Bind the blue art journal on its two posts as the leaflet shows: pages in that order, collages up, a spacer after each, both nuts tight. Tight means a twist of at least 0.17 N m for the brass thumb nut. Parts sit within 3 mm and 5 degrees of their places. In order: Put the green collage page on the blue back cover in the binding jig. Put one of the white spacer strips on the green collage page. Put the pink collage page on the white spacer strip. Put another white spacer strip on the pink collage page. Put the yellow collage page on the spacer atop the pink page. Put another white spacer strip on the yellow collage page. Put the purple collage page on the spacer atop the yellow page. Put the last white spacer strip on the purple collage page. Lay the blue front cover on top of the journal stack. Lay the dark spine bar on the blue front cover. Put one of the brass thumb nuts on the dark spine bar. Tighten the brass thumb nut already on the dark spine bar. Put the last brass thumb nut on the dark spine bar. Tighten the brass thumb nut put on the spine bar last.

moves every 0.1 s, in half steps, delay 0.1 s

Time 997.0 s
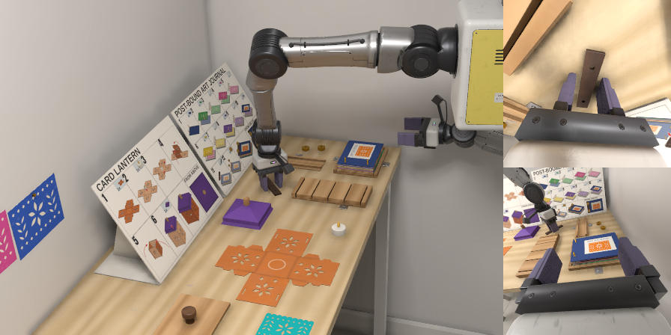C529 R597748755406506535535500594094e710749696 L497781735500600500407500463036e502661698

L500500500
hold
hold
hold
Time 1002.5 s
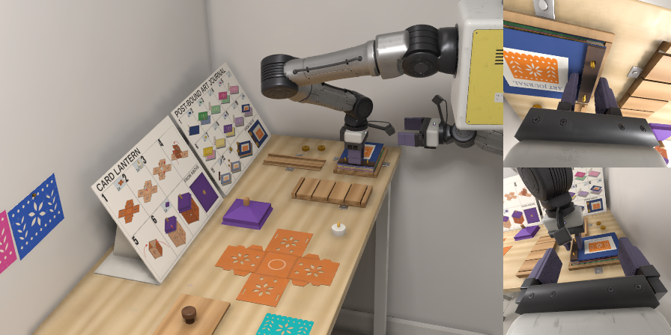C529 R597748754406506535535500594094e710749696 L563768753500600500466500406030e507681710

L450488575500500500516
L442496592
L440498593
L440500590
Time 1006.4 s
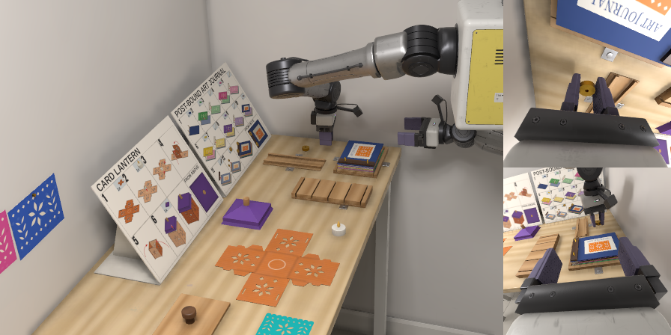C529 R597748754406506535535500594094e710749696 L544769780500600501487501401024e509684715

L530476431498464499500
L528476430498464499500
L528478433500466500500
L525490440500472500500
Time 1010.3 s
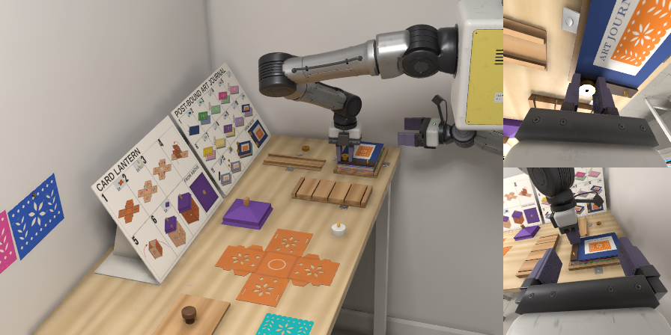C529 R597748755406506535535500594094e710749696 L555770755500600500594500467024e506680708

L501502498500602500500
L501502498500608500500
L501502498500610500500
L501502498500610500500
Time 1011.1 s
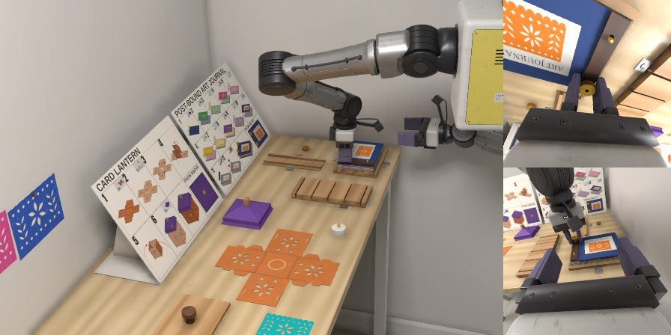C529 R597748754406506535535500594094e710749696 L555770755500600500464500407024e506679708

L500502500500608500500
L500502500500608500500
L500502500500608500500
L500502500500610500500
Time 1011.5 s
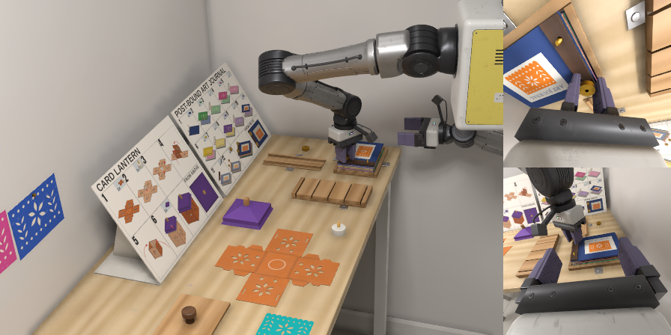C529 R597748754406506535535500594094e710749696 L555770755500600500408500461024e506678709

L500502500500610500500
L500502500500608500500
L500502500500608500500
L500502500500604500500
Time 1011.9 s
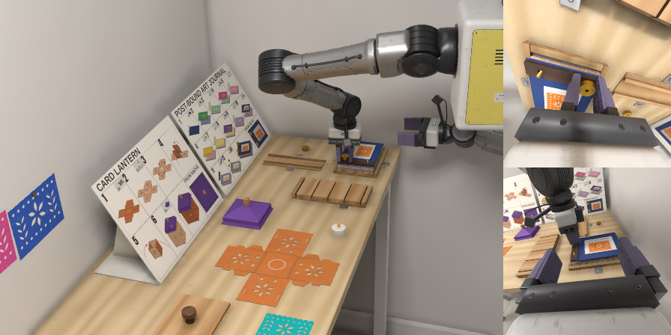C529 R597748755406506535535500594094e710749696 L555770755500600500409500541024e506678709

L500502500502570501500
L500502500502528501500
L500502500500506500500
hold
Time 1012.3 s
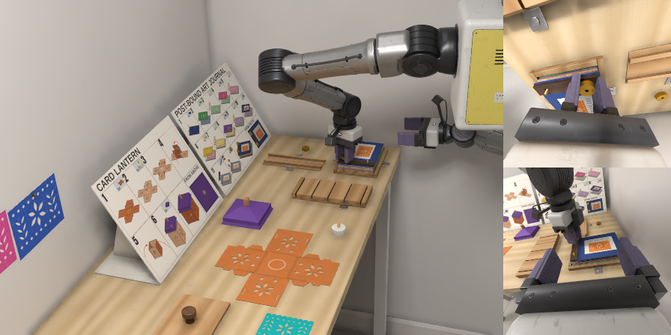C529 R597748755406506535535500594094e710749696 L555770755500600500427500568024e506678709

hold
L500502500500498500510
L500502500500498500508
hold
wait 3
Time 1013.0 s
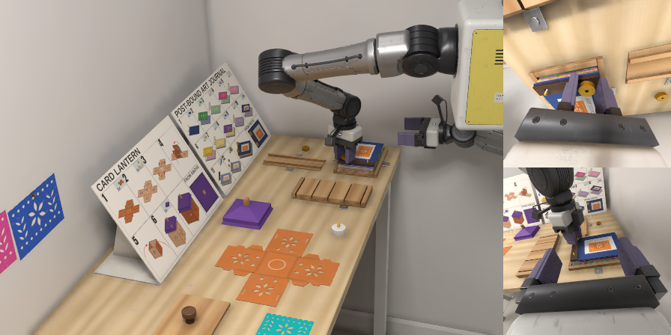C529 R597748755406506535535500594094e710749696 L555771755500600500426500568032e506678709

L502500501500496500500
L500500500500462500500
L500500500500420500500
L500500500500396500500
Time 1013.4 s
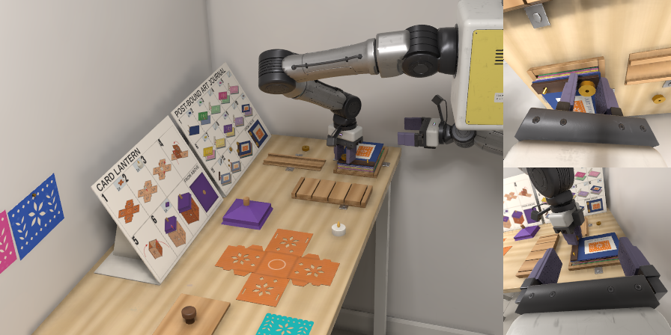C529 R597748755406506535535500594094e710749696 L555771755500600500414500551032e506678709

L500500500500390500500e500498503
L500500500500390500500
L500500500500390500500
L501500498500390500500
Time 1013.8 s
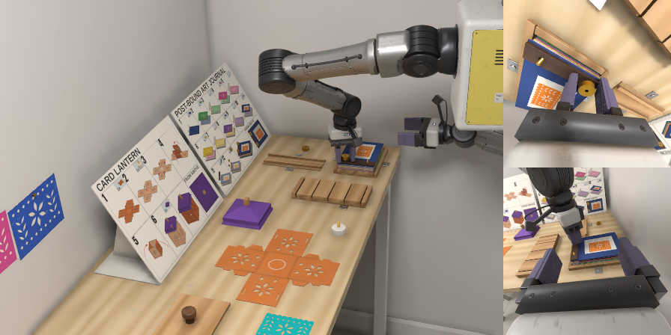C529 R597748755406506535535500594094e710749696 L555771755500600500404500472032e506678709

L500500500500388500500
L500500500500388500500
L499500502500390500500
L500500500500390500500
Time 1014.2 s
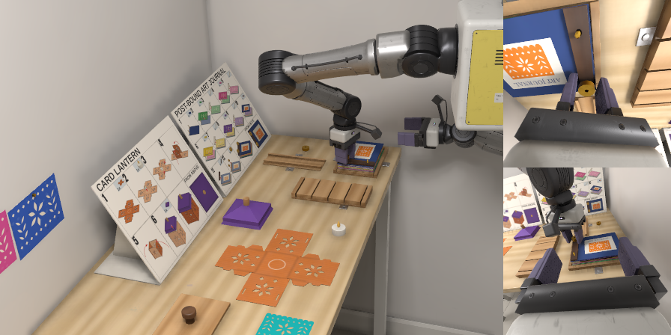C529 R597748755406506535535500594094e710749696 L555771755500600500457500410032e506679708

L500500500500390500500
L501500498500390500500
L500500500500390500500
L500500500500390500500
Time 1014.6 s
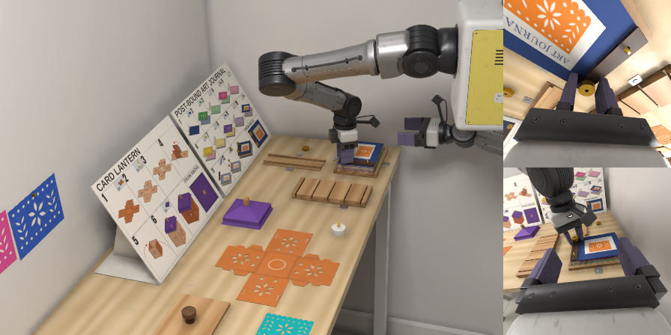C529 R597748755406506535535500594094e710749696 L555771755500600500538500408032e506680708

L500500500500390500500
L500500500501390498500
L500500500501390498500
L500500500500390500500e500498503
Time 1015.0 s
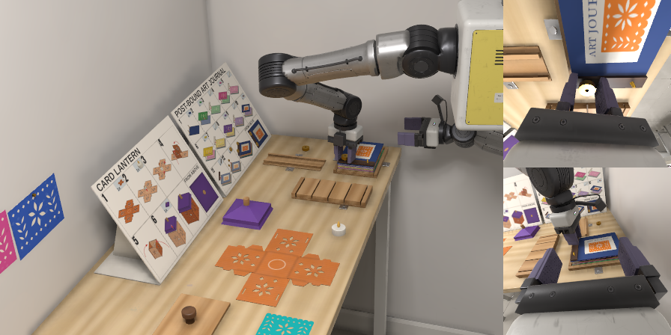C529 R597748755406506535535500594094e710749696 L555771755500600500594500466032e506680707

L500500500498388499500
L500498503500388500500
L500500500500390500500
L501500498500390500500
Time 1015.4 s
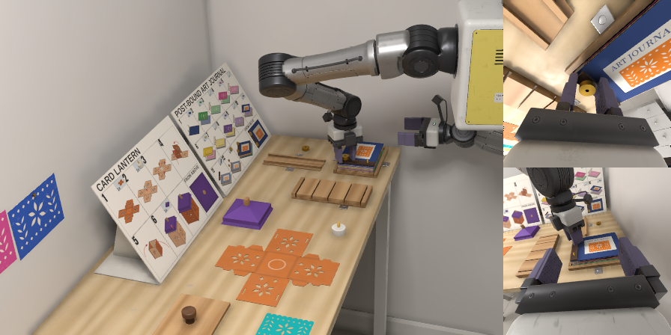C529 R597748755406506535535500594094e710749696 L555771755500600500588500548032e506680707

L500500500500390500500
L500500500501390498500
L500500500501390498500
L500500500500390500500
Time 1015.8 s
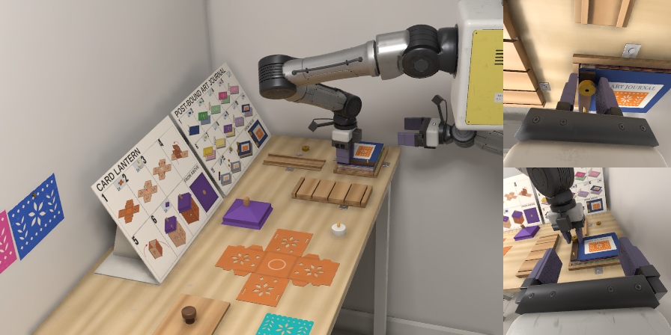C529 R597748755406506535535500594094e710749696 L555771755500600500524500597032e506681706

L500500500500392500500
L500500500500426500500
L500500500500470500500
hold
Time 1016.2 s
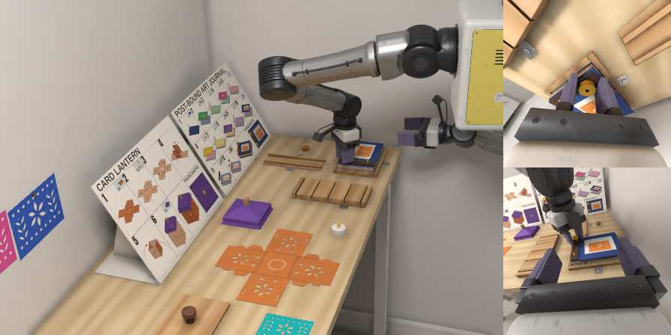C529 R597748755406506535535500594094e710749696 L555771755500600500461500592032e506682706

L500500500500502500481
L500500500500502500500
hold
hold
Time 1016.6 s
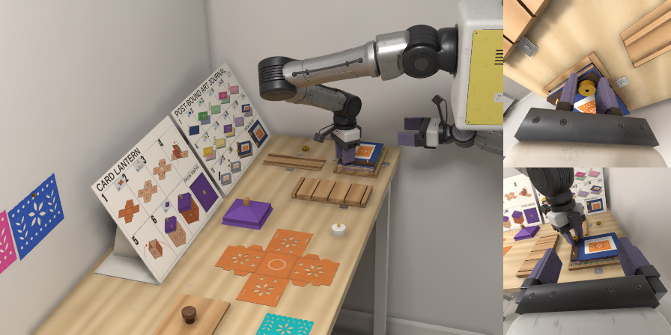C529 R597748755406506535535500594094e710749696 L555771755500600500461500592028e506682706

hold
hold
L500500500500504500500
L500500500500538500500
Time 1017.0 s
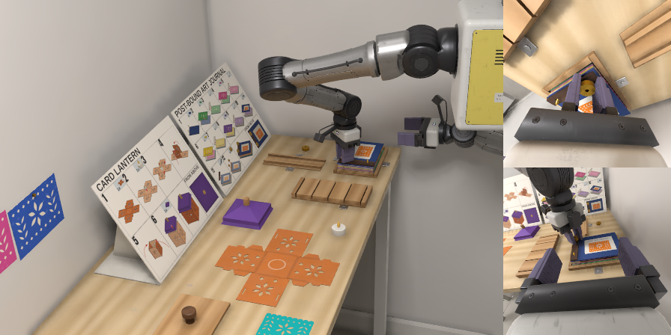C529 R597748755406506535535500594094e710749696 L555771755500600500461500592022e506682706

L500500500500580500500
L500500500500604500500
L500500500500610500500
L500500500500610500500
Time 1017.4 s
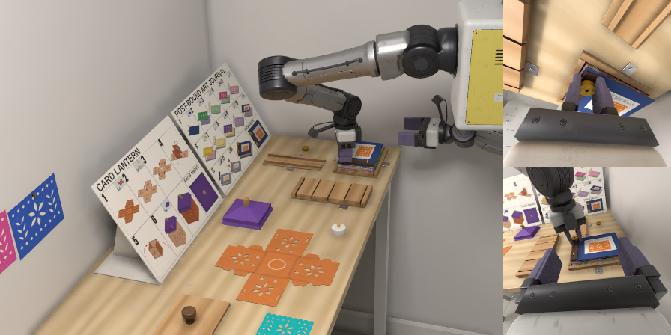C529 R597748755406506535535500594094e710749696 L555771755500600500521500598022e506681706

L500500500500610500500
L500500500500610500500
L500500500500610500500
L500500500500612500500e501492508
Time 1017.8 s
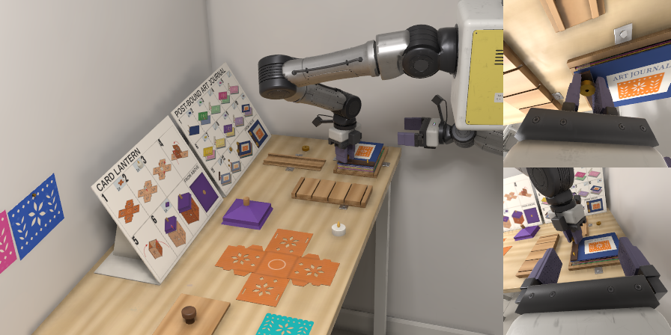C529 R597748755406506535535500594094e710749696 L555771755500600500586500551022e506681707

L500500500500612500500
L500500500500610500500
L500500500502610501500
L500500500502610501500
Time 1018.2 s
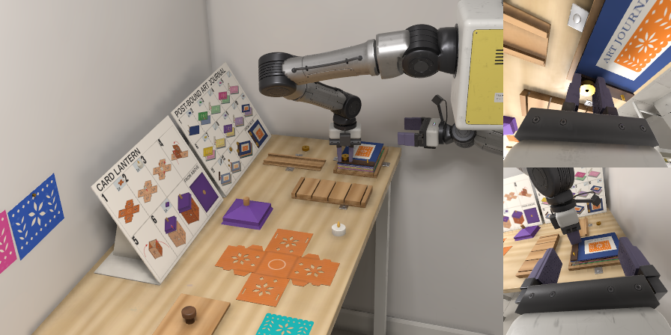C529 R597748755406506535535500594094e710749696 L555771755500600500595500470022e506679708

L500500500500610500500
L500500500500610500500
L500500500502610501500
L500500500502612501500
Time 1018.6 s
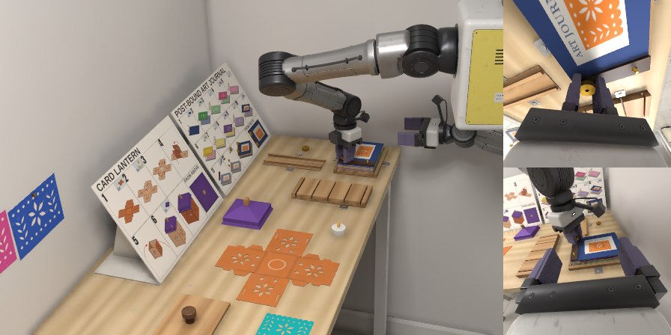C529 R597748755406506535535500594094e710749696 L555771755500600500541500409022e506679708

L500500500500612500500
L500500500500610500500
L500500500502610501500
L500500500502610501500
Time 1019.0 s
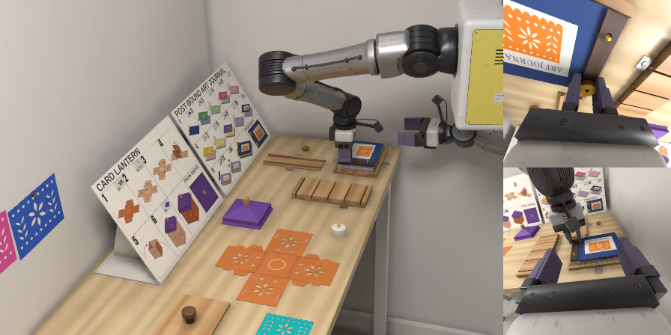C529 R597748755406506535535500594094e710749696 L555771755500600500460500408022e506679709

L500500500500610500500
L500500500500610500500
L500500500500610500500
L500500500500610500500
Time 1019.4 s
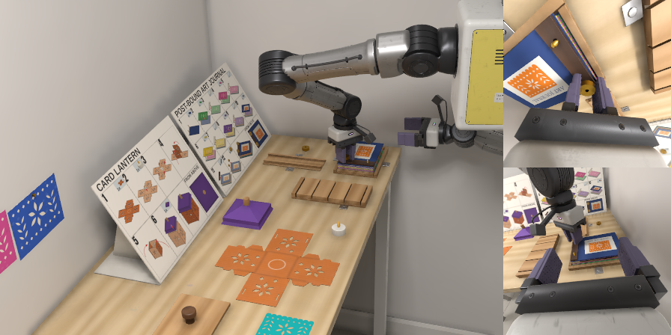C529 R597748755406506535535500594094e710749696 L555771755500600500405500468022e506678709

L500500500500612500500
L500500500500610500500
L500500500500608500500
L500500500500574500500
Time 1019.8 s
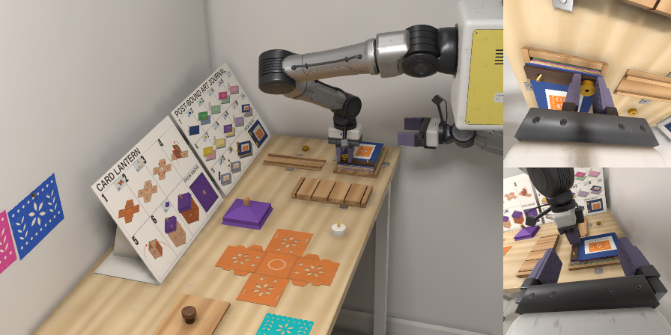C529 R597748755406506535535500594094e710749696 L555771755500600500413500549022e506678709

L500500500500530500500
hold
hold
L500500500500498500510
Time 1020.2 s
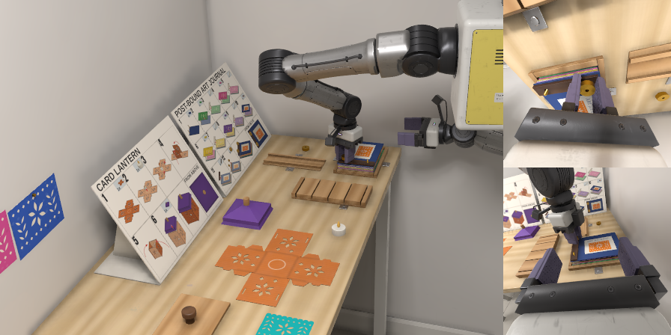C529 R597748755406506535535500594094e710749696 L555771755500600500427500568022e506678709

hold
hold
hold
hold
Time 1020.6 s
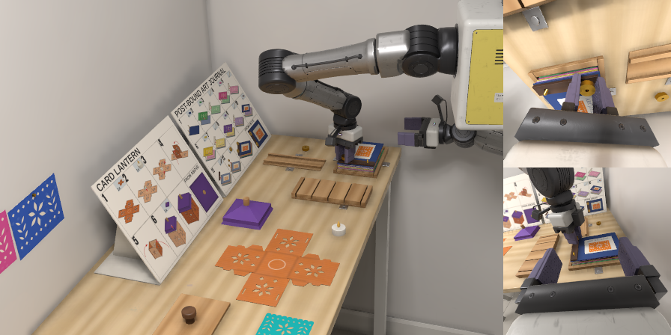C529 R597748755406506535535500594094e710749696 L555771755500600500426500567032e506678709

hold
L502500501500498500500
L502500501500464500500
L500500500500418500500
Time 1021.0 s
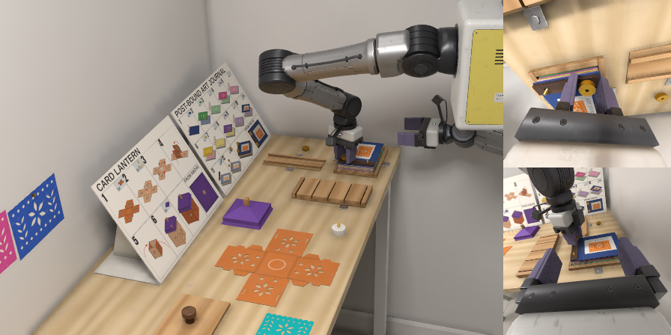C529 R597748755406506535535500594094e710749696 L555771755500600500419500559032e506678709

L498500499500394500500
L498500499500390500500
L500500500500390500500e500498503
L500500500500390500500
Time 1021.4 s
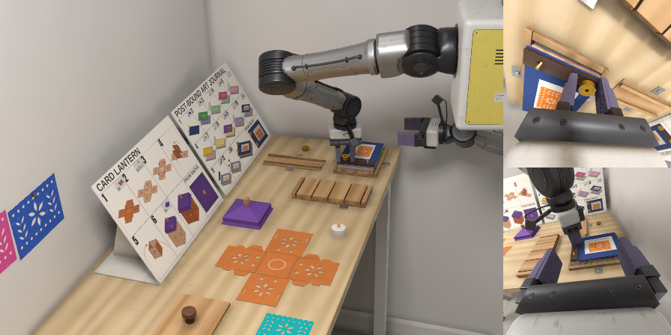C529 R597748755406506535535500594094e710749696 L555771755500600500402500482032e506678709

L502498501500390500500
L500500500500390500500
L500502500500390500500
L500500500500388500500
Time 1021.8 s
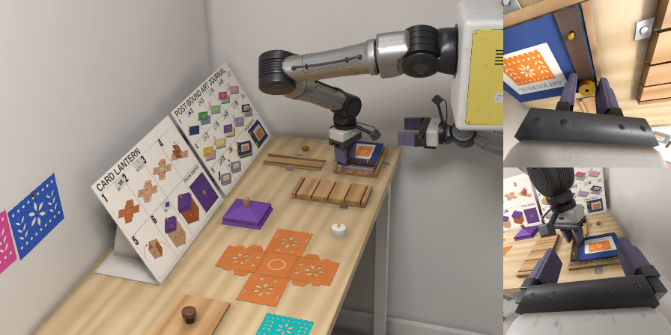C529 R597748755406506535535500594094e710749696 L555771755500600500448500415032e506679709

L500500500500390500500
L500500500500390500500
L500500500500390500500
L500500500500390500500
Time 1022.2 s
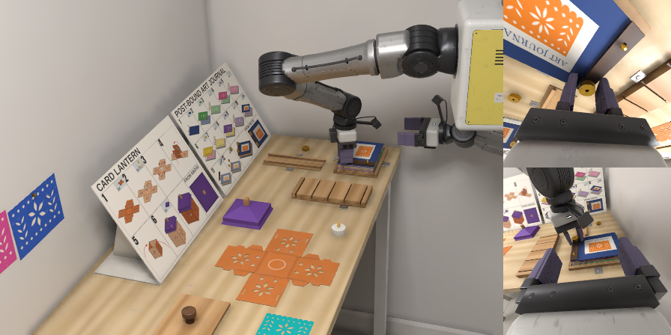C529 R597748755406506535535500594094e710749696 L555771755500600500528500404032e506679708

L500500500500390500500
L500500500500390500500
L500500500500388500500
L500500500500388500500
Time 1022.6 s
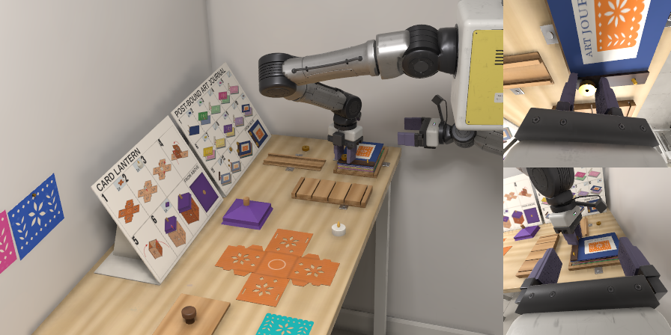C529 R597748755406506535535500594094e710749696 L555771755500600500590500457032e506680707

L500500500500390500500e500498503
L500500500500390500500
L500500500501390498500
L501500498501390498500
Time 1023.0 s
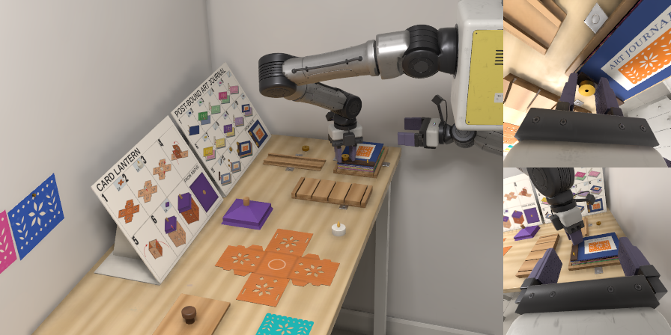C529 R597748755406506535535500594094e710749696 L555771755500600500592500538032e506680707

L500500500500390500500
L500500500500390500500
L500500500500390500500
L500500500500390500500
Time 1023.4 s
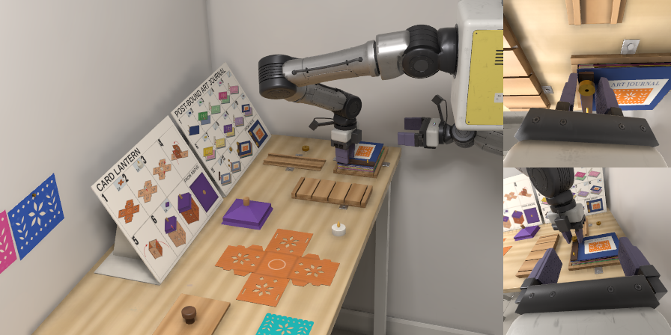C529 R597748755406506535535500594094e710749696 L555771755500600500534500594032e506681707

L500500500500390500500
L500500500501394498500
L500500500501426498500
L500500500500470500500
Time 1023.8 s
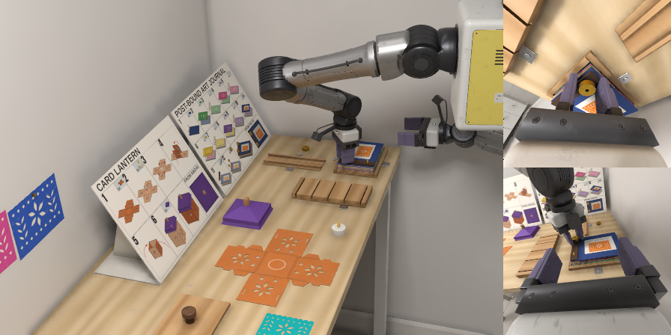C529 R597748755406506535535500594094e710749696 L555771755500600500463500593032e506682706

hold
L500500500500500500480
L500500500
hold
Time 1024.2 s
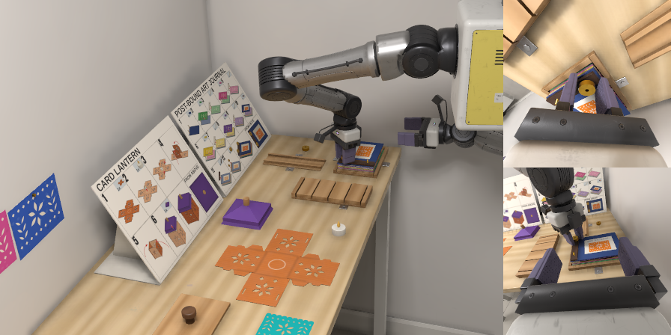C529 R597748755406506535535500594094e710749696 L555771755500600500460500592026e506682706

hold
L500500500500504500500
L500500500500538500500
L500500500500582500500
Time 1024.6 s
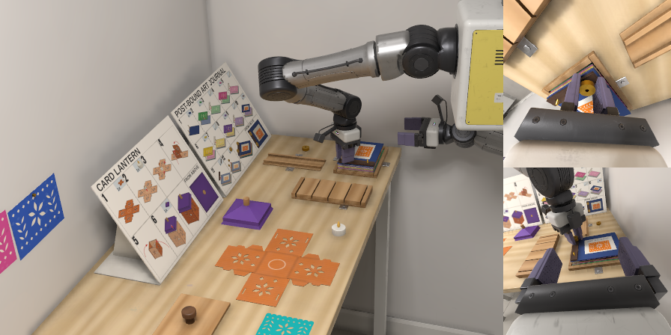C529 R597748755406506535535500594094e710749696 L555771755500600500471500596024e506682706

L500500500500606500500
L500500500500610500500
L500500500500610500500
L500500500500610500500
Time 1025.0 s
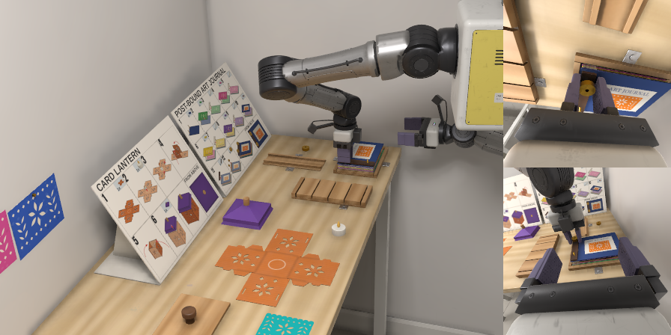C529 R597748755406506535535500594094e710749696 L555771755500600500550500586024e506681706

L500500500500610500500
L500500500500610500500
L500500500500610500500e501492508
L500500500500610500500
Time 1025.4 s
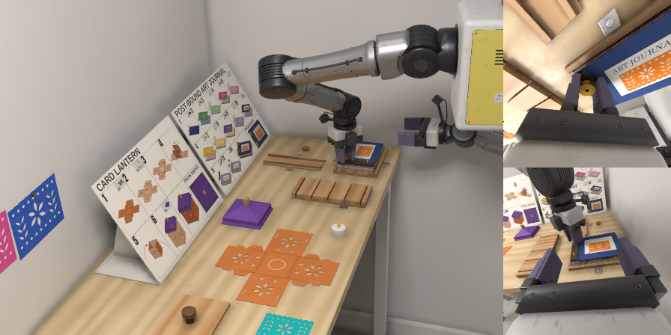C529 R597748755406506535535500594094e710749696 L555771755500600500598500521024e506680707

L500500500502610501500
L500500500502610501500
L500500500500612500500
L500500500500612500500
